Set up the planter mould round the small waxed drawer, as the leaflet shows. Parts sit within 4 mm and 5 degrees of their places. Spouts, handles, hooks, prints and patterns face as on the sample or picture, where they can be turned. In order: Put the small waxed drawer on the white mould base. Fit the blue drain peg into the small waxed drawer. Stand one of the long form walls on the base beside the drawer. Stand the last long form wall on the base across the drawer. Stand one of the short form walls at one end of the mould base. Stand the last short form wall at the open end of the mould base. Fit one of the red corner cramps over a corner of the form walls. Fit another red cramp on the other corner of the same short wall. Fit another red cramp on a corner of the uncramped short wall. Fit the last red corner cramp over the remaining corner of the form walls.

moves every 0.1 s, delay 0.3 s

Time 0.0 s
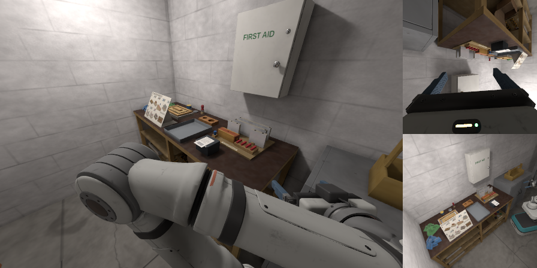C529 R563574314512538592401509509110e469541289 E485528

hold
E509503
E532512
E565524
E600538
E627548
E642554
E643554
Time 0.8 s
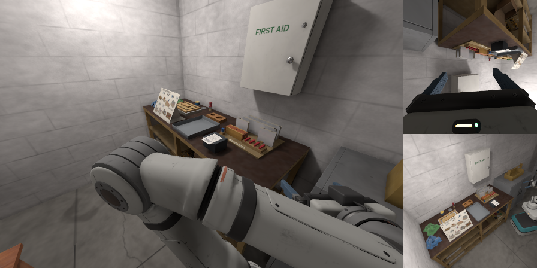C532 R575573305525538589403509523110e478540293 E493532

E629548
E602538
E565524
hold
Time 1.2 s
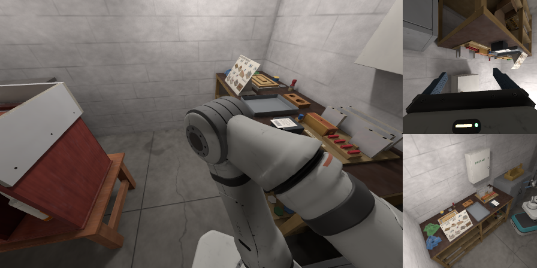C545 R605568247572538558435509575110e520535295 E529545

hold
hold
hold
hold
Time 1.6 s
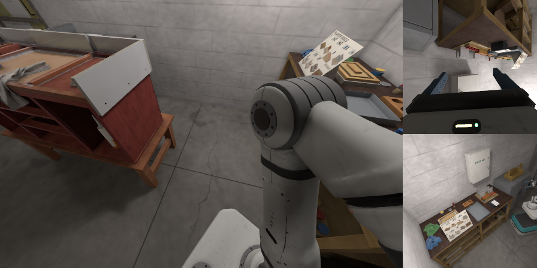C550 R606566225583538541453509588110e533534289 E542550

hold
E499500
E484496
E457487
E421477
E390467
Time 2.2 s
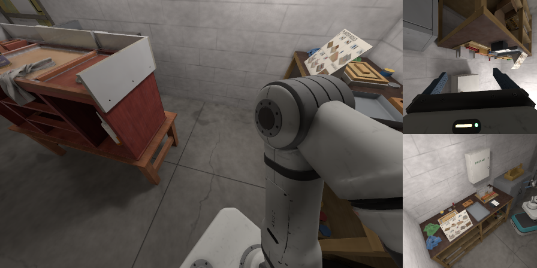C550 R606566226582538542451509587110e532534290 E541550

E371462
E369461
E384465
E415474
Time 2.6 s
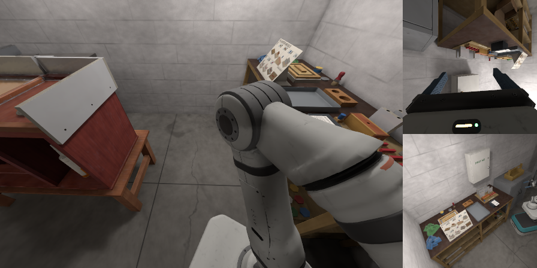C544 R601568263562538568424509564110e509536297 E520544

hold
hold
hold
hold
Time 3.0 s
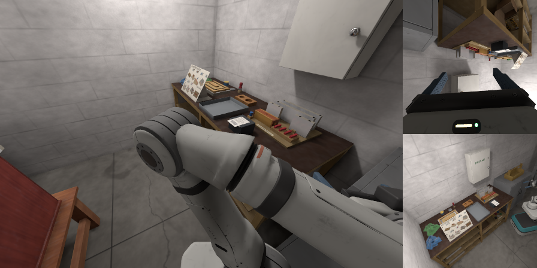C536 R579571301529538588404509528110e481538294 E496536

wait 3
B500500503
B500500512
B500500527
B501500546
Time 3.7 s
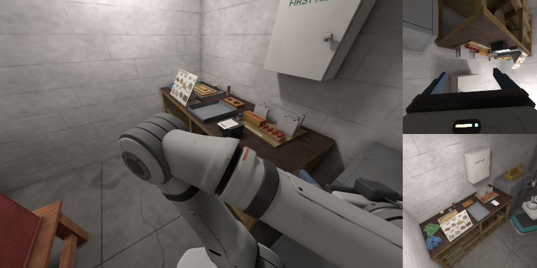C536 R578571302528538588404509526110e480538294 E495536

B501500565
R499500501 B501500580
B501500594
B502500602
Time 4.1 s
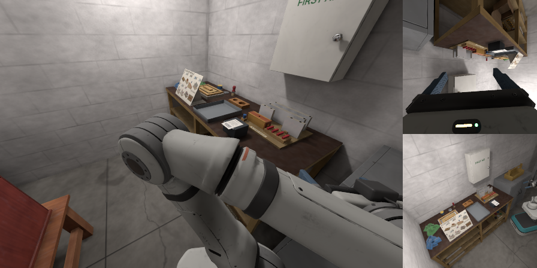C536 R578571302528538588404509526110e480539294 E495536

B502500608
R500500500500499500500 B502500611
B503500609
B502498598
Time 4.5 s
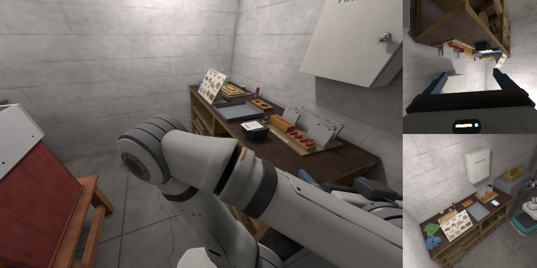C536 R577571303528538588404509526110e479539294 E495536

B501499586
R499500500 B500498570
B500498553
hold
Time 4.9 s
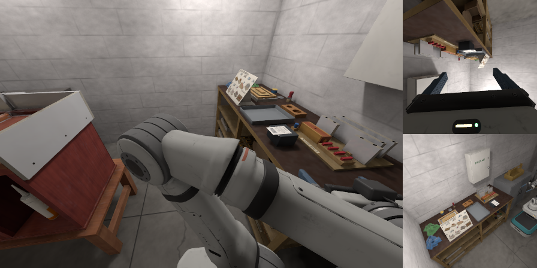C536 R577571303527539588404509525110e480539293 E495536

R500500501500501500500 B502498521
R502500499 B506498513
B510498510
B514498510
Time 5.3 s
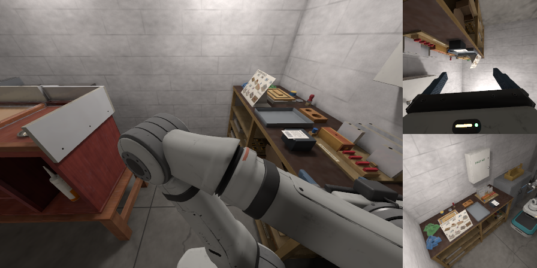C536 R577571303527538588404509526110e480539294 E495536

B519498510
B524498511
B528498512
B531499513
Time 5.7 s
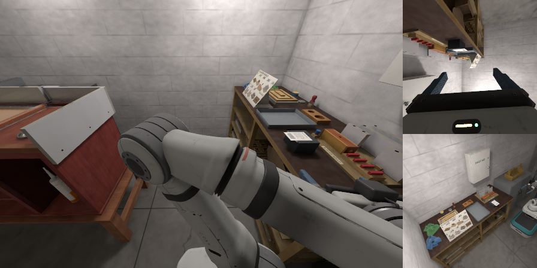C536 R578571302528538588404509526110e480538294 E495536

B535499514
B539499515
B543500516
B546501517
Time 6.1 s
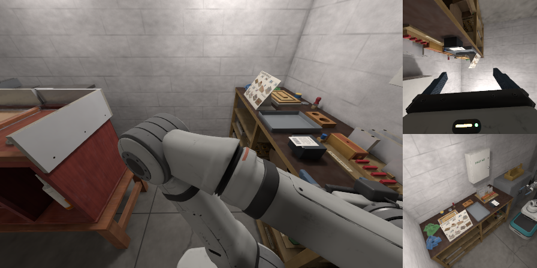C536 R578571302528538588404509526110e480538292 E495536

B549501518
B552502519
B555502519
B558502518
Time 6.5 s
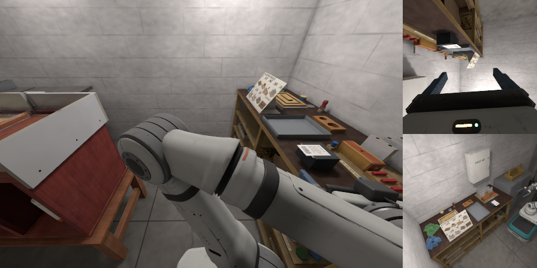C536 R578571302528538588404509526110e480538294 E495536

B560503517
B562503516
B563503515
B565504513
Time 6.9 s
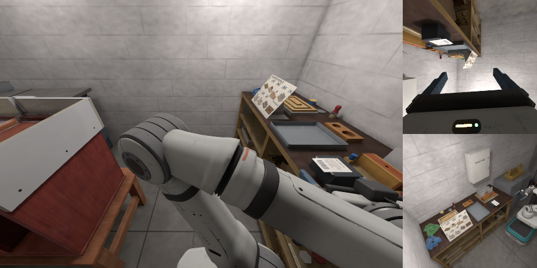C536 R578571302528538588404509526110e480538291 E495536

B565504511
B566504509
B567504507
B568503505
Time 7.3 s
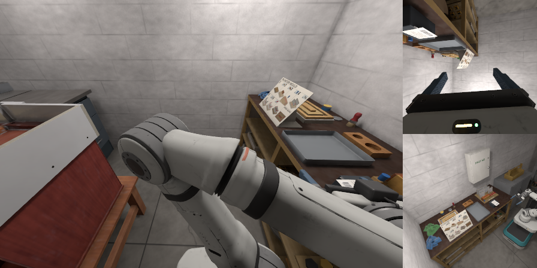C536 R578571302528538588404509526110e480538294 E495536

B567503502
B566503501
B566502500
B565502498
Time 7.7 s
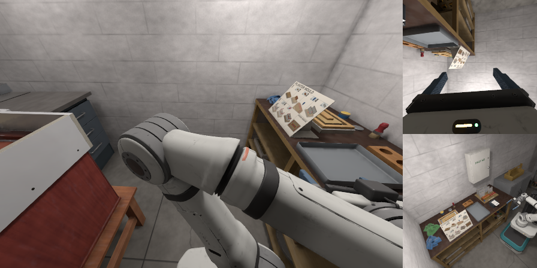C536 R578571302528538588404509526110e480539291 E495536

B563502499
B561502500
B560502499
B558501498
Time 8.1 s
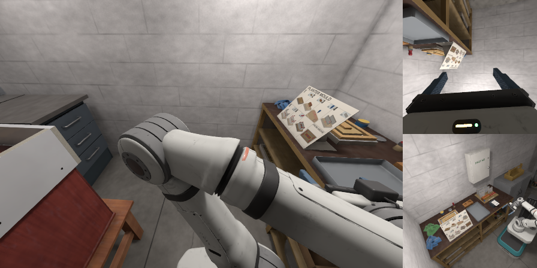C536 R578571302528539588404509526110e480538294 E495536

B556501498
B553501499
B550501499
B547501498
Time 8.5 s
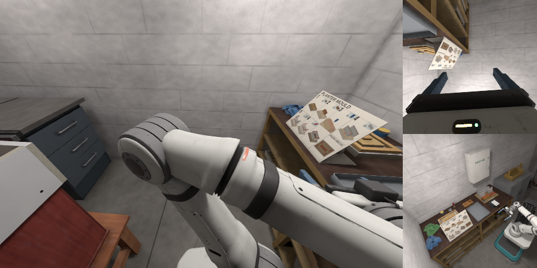C536 R578571302528538588404509526110e480538294 E495536

B544501498
B541501498
B537501498
B533501497
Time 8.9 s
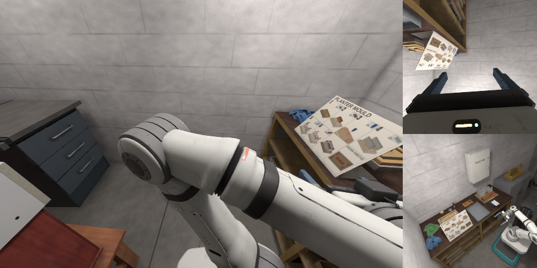C536 R578571302528538588404509526110e480538292 E495536

B529501497
B526501496
B521501496
B517501497
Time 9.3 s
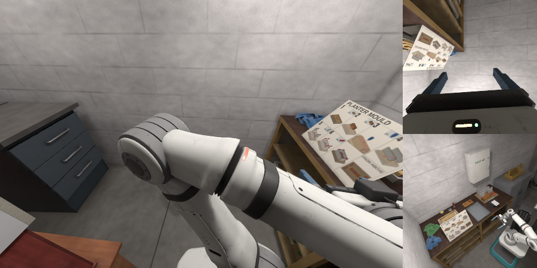C536 R578571302528538588404509526110e480538292 E495536

B512501497
B508501497
hold
B502501494
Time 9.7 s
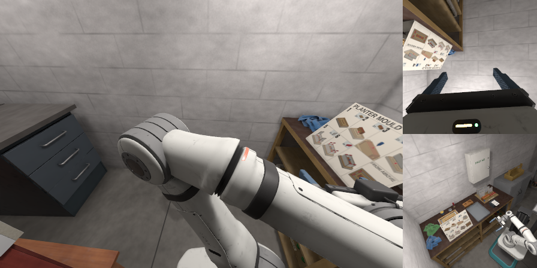C536 R578571302528538588404509526110e480538294 E495536

B501501489
B502501481
B502501473
B503501465
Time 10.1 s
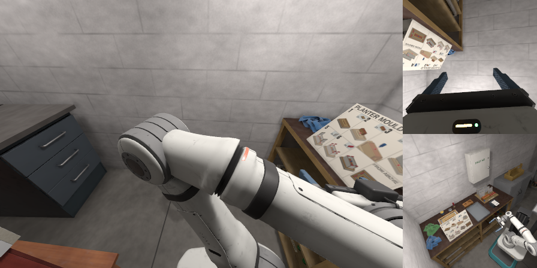C536 R578571302528538588404509526110e480538293 E495536

B504501455
B505501446
B506501437
R500500499 B507501428
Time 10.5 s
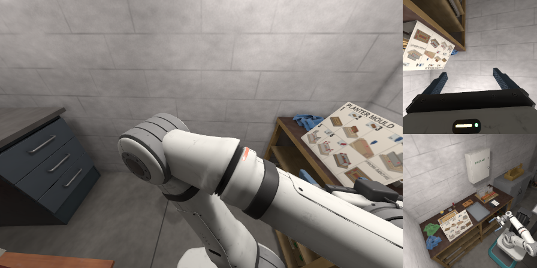C536 R578571302528538588404509526110e480538294 E495536

B507501420
R501500500 B508501412
B509501405
B509501399
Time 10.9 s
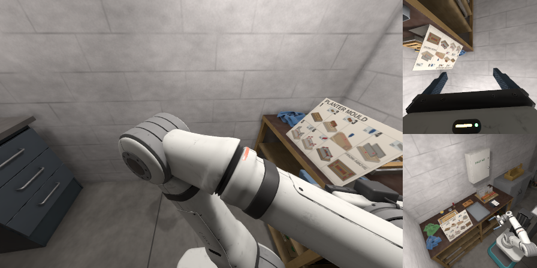C536 R578571302528538588404509526110e480538294 E495536

B509501391
B510501385
R501500500500501500500 B511500380
B510502377
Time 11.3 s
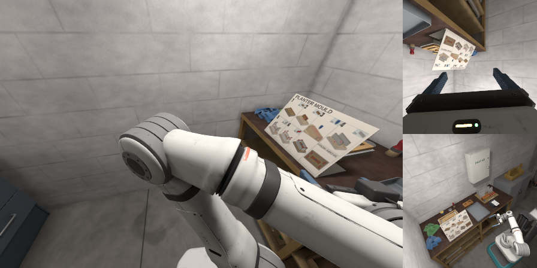C536 R578571302528538588404509526110e481538294 E495536

B511500374
B511501371
B510502369
B513498373
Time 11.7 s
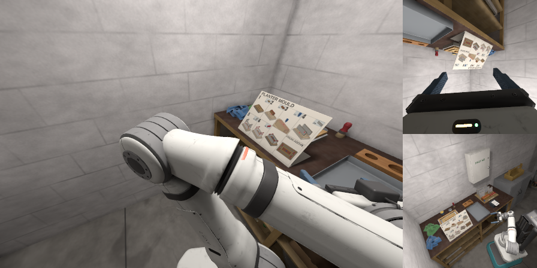C536 R578571302528539588404509527110e478539291 E495536

B512501375
B512501375
B514498379
B512502381
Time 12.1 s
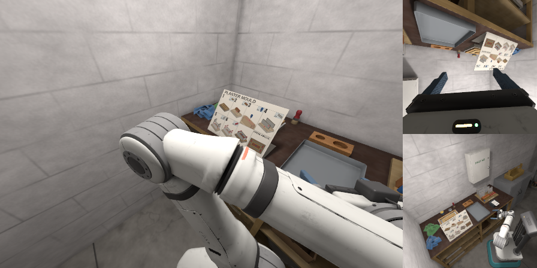C536 R578570302529538588404510527110e480538293 E495536

B513498382
B512500384
R497499497 B509502387
B512496398
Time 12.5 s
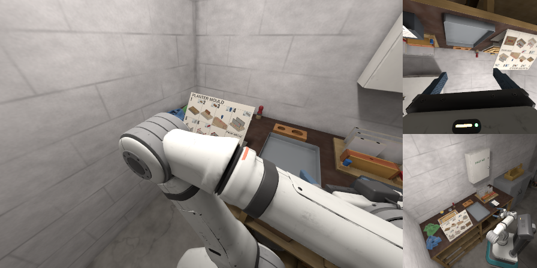C536 R578571302529539588404509527110e479539293 E495536

B509500401
B510497404
B510496408
B507499412
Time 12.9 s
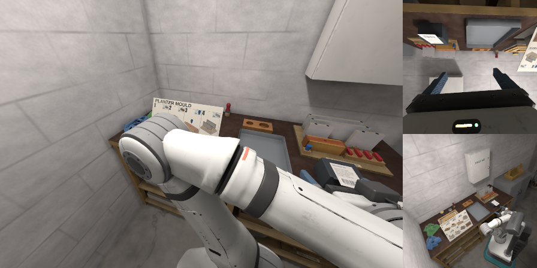C536 R578571302528538588404509527110e481538295 E495536

R497499498 B509496420
B508497425
B507497430
R500500500 B506496437
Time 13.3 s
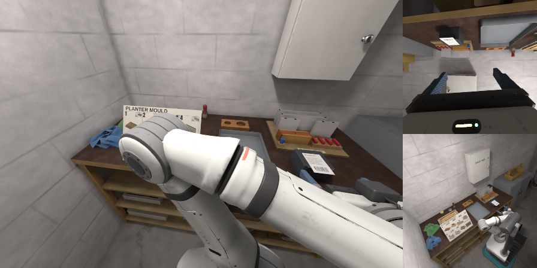C536 R578571302529539588404509527110e479539294 E495536

B505497444
R498499499500499500500 B504497452
B503497461
B501497469
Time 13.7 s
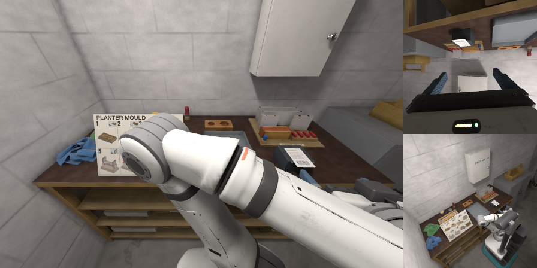C536 R578571302529538588404509527110e480539295 E495536

B501497477
hold
R499500499
hold
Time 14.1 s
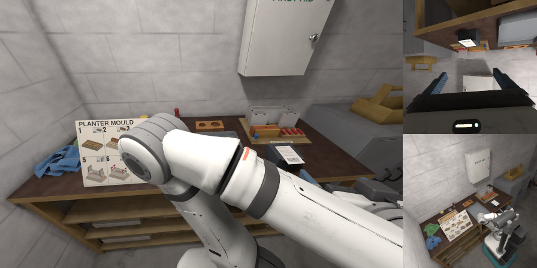C536 R578571302528539588404509526110e480538293 E495536

hold
hold
hold
B501500500
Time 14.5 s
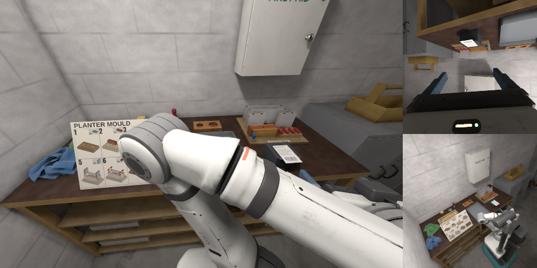C536 R578571302528539588404509526110e480538294 E495536

B507500500
B519500501
B531500503
B538501507
B537502508
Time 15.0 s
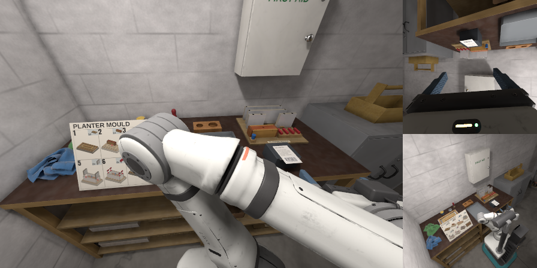C536 R578571302528538588404509526110e480538293 E495536

B528502509
B514502509
hold
hold
